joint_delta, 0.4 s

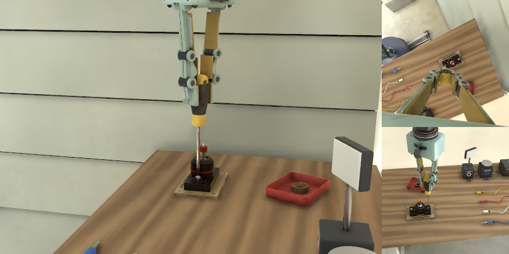R joints 33 35 98 0 46 91, 690 -427 1061, 1 0 -100, 83 -56 0, 30. Torso joints 161. Camera -237 -620 1234, 94 21 -25, 22 -98 0

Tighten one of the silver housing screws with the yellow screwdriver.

R500501498500503126491
